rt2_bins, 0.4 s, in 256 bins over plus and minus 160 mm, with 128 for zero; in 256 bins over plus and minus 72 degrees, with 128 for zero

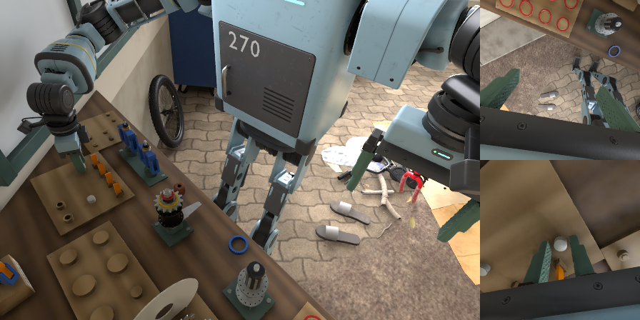R 442 -322 846, 0 0 -100, -47 -88 0, 28. L 307 380 1149, 0 0 -100, 0 -100 0, 110. Base. Camera 626 336 1427, -60 -40 -69, -62 78 8

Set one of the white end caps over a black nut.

0 128 128 128 128 128 128 255 128 128 128 128 128 128 0 128 128 128
